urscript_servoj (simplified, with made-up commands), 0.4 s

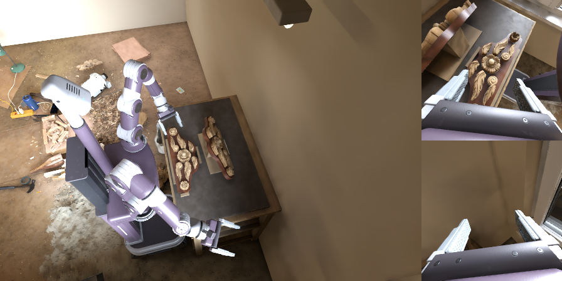R joints 48 -19 37 115 -52 -27 -134, 412 -465 1197, 82 -39 -41, -47 -87 -11, 94. L joints 50 22 3 139 47 49 18, 280 256 1013, 22 -60 -77, -94 -34 0, 94. Torso joints 735. Base. Camera 252 -675 2302, 15 52 -84, 97 -25 1
right: servoj([0.8413, -0.3287, 0.6474, 2.0043, -0.9060, -0.4630, -2.3384])
right: rq_move(0)
left: servoj([0.8656, 0.3803, 0.0529, 2.4313, 0.8213, 0.8612, 0.3149])
left: rq_move(0)
set_torso([0.735])
set_base([0.000, 0.000, 0.0000])

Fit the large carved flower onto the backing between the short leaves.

halt
